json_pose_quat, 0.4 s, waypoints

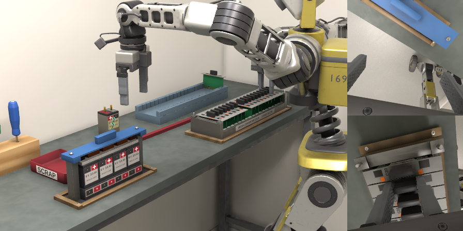R 230 -408 82, -1 -6 -100, -95 32 -1, 33. L 419 381 265, 0 0 -100, 0 -100 0, 110. Base. Camera -183 1695 687, 33 -89 -32, -94 -35 -1
{"right": {"position": [0.230, -0.408, 0.082], "rotation": [0.021, 0.583, -0.812, 0.022], "gripper": 0.033}, "left": {"position": [0.419, 0.381, 0.265], "rotation": [0.000, -1.000, 0.000, 0.000], "gripper": 0.110}, "base": [0.000, 0.000, 0.000]}

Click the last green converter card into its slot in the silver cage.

{"right": {"position": [0.230, -0.408, 0.085], "rotation": [0.019, 0.583, -0.812, 0.016], "gripper": 0.050}}
